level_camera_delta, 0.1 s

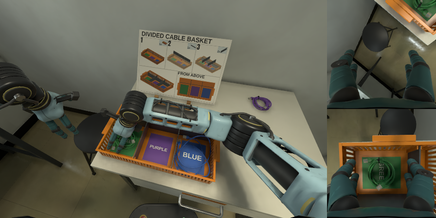R -168 509 273, -40 91 10, 25 0 97, 110, tips 18 -63 131, 19 63 131, -19 63 131, -19 -63 131. L -339 412 291, -9 95 30, 35 31 -88, 112, tips 19 66 131, 19 -66 131, -19 -67 131, -19 66 131. Base. Head 0 52. Camera 1323, 0 79 62, 100 0 0

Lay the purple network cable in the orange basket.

R500483500500500500499t500501500i500500500m500500500r500500500 L500500500i500500500m500500500r500500500 B500500500 E500500
